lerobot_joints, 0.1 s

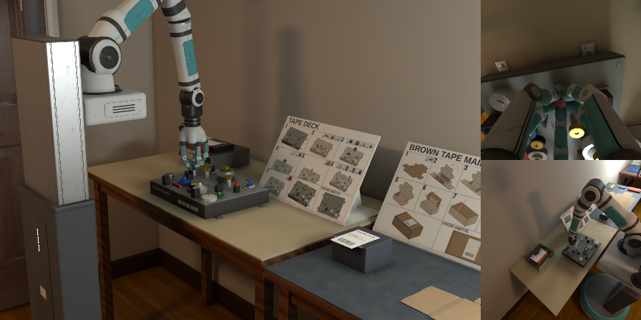R joints -11 46 122 -1 11 77, 453 79 886, 0 0 -100, 43 -90 0, 11, tips 0 -13 146, 13 -3 146, 8 11 146, -8 11 146, -13 -4 146. Torso joints 843. Base. Camera -733 -1685 1484, 60 75 -26, 78 -62 0
{"j1.pos": -11.5, "j2.pos": 46.2, "j3.pos": 122.4, "j4.pos": -1.0, "j5.pos": 11.2, "j6.pos": 77.2, "grip.pos": 7, "thumb_x.pos": 0.0, "thumb_y.pos": -13.4, "thumb_z.pos": 145.7, "index_x.pos": 12.7, "index_y.pos": -3.4, "index_z.pos": 145.6, "middle_x.pos": 7.6, "middle_y.pos": 10.8, "middle_z.pos": 145.6, "ring_x.pos": -7.7, "ring_y.pos": 10.9, "ring_z.pos": 145.8, "little_x.pos": -12.9, "little_y.pos": -4.4, "little_z.pos": 145.7, "t1.pos": 842.9, "forward.pos": 0.0, "left.pos": 0.0, "turn_left.pos": 0.0}

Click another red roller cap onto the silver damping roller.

{"j1.pos": -11.5, "j2.pos": 45.6, "j3.pos": 122.8, "j4.pos": -0.6, "j5.pos": 11.4, "j6.pos": 76.7, "grip.pos": 0, "thumb_x.pos": 0.0, "thumb_y.pos": -6.8, "thumb_z.pos": 142.0, "index_x.pos": 3.2, "index_y.pos": -0.7, "index_z.pos": 140.5, "middle_x.pos": 2.2, "middle_y.pos": 2.2, "middle_z.pos": 140.6, "ring_x.pos": -1.1, "ring_y.pos": 1.5, "ring_z.pos": 139.9, "little_x.pos": -3.4, "little_y.pos": -1.3, "little_z.pos": 140.8, "t1.pos": 842.4, "forward.pos": 0.0, "left.pos": 0.0, "turn_left.pos": 0.0}
